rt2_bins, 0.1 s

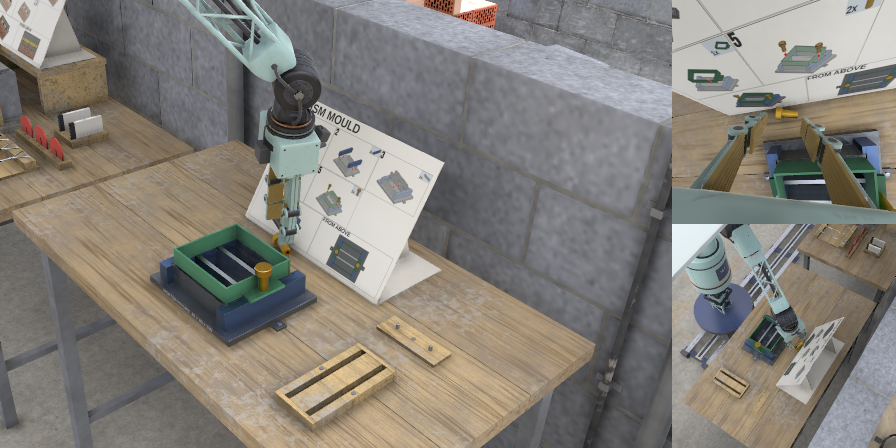R 839 -290 79, 8 18 -98, -40 -90 -20, 67. Base. Camera -119 -1275 912, 64 56 -52, 68 -73 5

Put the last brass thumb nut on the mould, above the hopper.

0 129 129 118 128 128 129 157 128 128 128
